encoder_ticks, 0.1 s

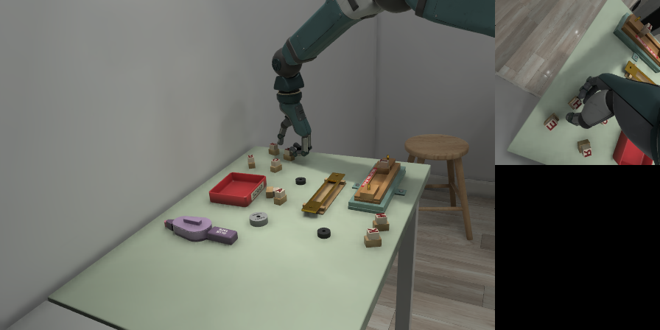R joints 33 66 58 57 167, 622 -377 41, 56 -21 -80, -75 28 -60, 24, tips 15 31 124, 23 69 98, 5 72 104. Torso joints 651. Base. Camera 313 731 473, 33 -86 -39, -94 -32 -10
2426,2795,2706,2692,3946,24,15,31,124,23,69,98,5,72,104,651,0,0,2048

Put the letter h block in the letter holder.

2427,2812,2701,2680,3946,24,15,31,124,23,69,98,5,72,104,652,0,0,2048
